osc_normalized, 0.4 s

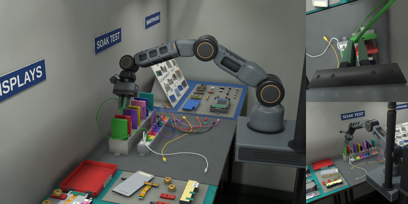R 662 103 206, 3 49 -87, 99 -12 -3, 10. Base. Camera 199 1641 802, 20 -92 -34, -98 -21 0

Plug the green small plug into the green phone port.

[0.066, -0.011, -0.048, 0.013, -0.036, 0.031, 1.00, 0.000, 0.000, 0.000]
